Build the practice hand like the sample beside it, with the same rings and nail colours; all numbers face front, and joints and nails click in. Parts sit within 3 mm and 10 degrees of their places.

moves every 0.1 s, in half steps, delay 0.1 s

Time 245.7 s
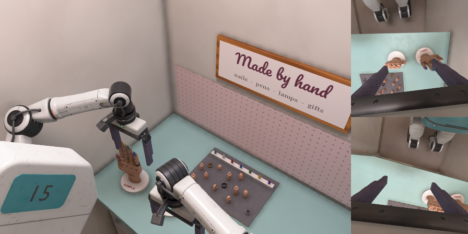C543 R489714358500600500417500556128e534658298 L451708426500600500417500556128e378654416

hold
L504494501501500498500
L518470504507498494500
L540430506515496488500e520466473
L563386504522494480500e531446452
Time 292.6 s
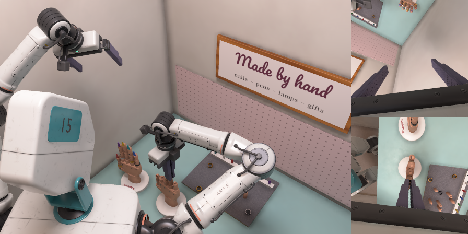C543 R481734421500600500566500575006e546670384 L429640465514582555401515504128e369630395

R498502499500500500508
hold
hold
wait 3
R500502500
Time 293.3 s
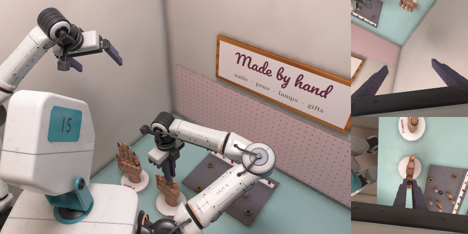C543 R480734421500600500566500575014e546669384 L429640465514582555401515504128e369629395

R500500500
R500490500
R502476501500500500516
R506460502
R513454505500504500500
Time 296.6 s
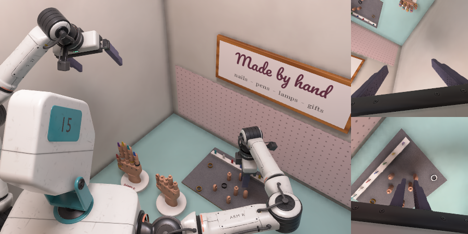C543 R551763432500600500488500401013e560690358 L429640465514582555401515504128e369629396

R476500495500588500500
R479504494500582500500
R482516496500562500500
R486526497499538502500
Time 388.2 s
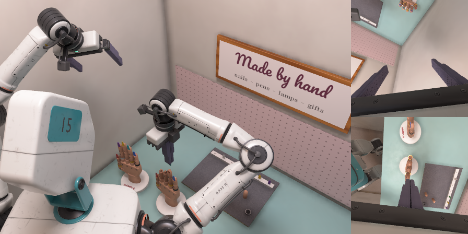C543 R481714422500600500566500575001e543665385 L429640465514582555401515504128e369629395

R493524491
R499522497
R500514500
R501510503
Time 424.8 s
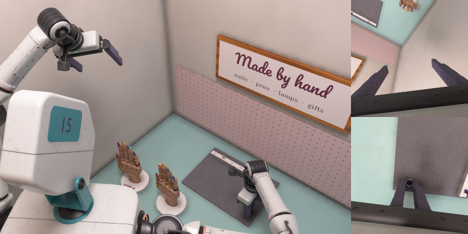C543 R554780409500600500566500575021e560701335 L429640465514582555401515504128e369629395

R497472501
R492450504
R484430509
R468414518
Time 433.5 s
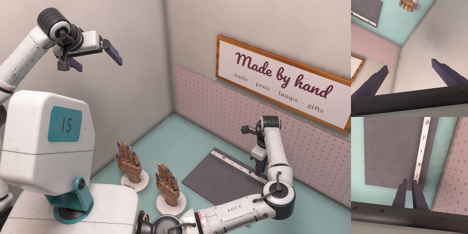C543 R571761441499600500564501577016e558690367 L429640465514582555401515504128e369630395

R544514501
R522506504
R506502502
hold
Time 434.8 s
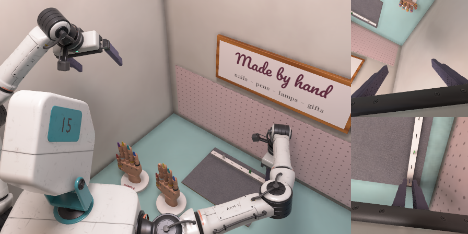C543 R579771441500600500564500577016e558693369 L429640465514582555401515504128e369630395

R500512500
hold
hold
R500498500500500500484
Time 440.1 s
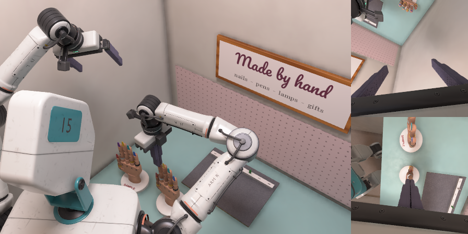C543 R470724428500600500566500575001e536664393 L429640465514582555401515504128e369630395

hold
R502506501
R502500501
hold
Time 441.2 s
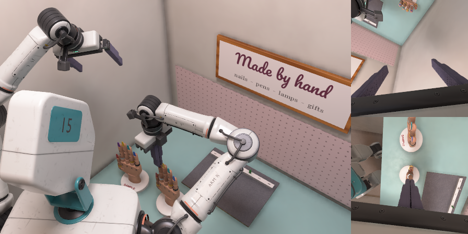C543 R470724428500600500566500575001e536664393 L429640465514582555401515504128e369630395

R500500500
hold
R500496500
R500484500
R501466498500500500540
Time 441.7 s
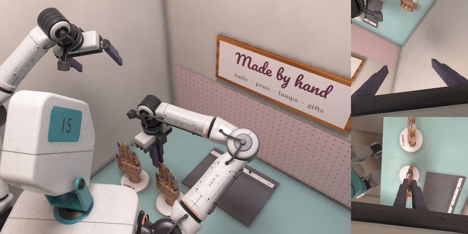C543 R470723428500600500566500575013e536664393 L429640465514582555401515504128e369630395

R501448496500500500540
R509436482500500500540
R523430461500500500540
R535430440500500500540e525478450
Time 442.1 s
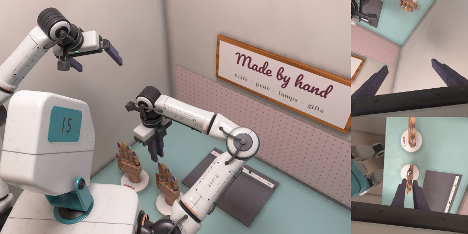C543 R471712427500600500566500575029e536661391 L429640465514582555401515504128e369630395

R540438425500500500539
R541450423
R537464433
R529474449
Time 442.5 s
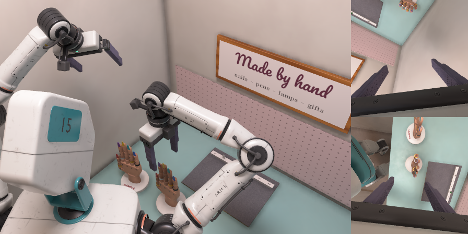C543 R479698411499600501566500575090e542658379 L429640465514582555401515504128e369629395

R519484466
R509494482
R505498493
hold
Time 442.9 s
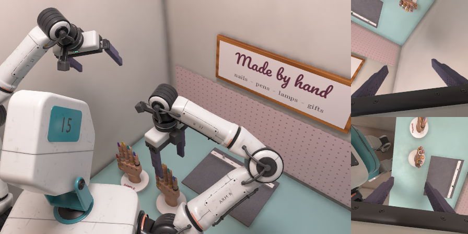C543 R484695403500600500566500575090e546659374 L429640465514582555401515504128e369629396

hold
hold
hold
hold
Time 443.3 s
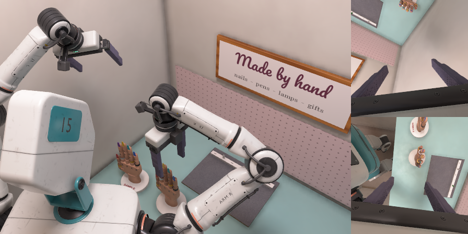C543 R484694403500600500566500575090e546659374 L429640465514582555401515504128e369629395

hold
hold
hold
hold
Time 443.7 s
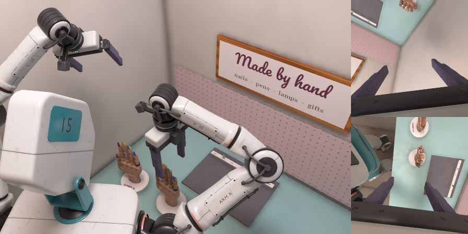C543 R484694403500600500566500575090e546659374 L429640465514582555401515504128e369629395

done
